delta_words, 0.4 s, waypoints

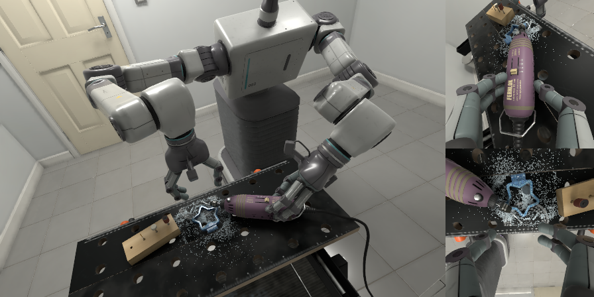R -126 413 361, 0 100 0, -94 0 -33, 68, tips 0 -48 146, 12 36 138, -12 37 139. L 51 431 308, -72 68 -16, 18 40 90, 42, tips 0 30 145, 12 -28 146, -12 -30 146. Camera 466, -10 63 77, 99 16 0

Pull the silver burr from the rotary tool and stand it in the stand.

R down 3 close 31t500517484i500483492m500482491 L right 0 close 15t500478493i500516496m500517495
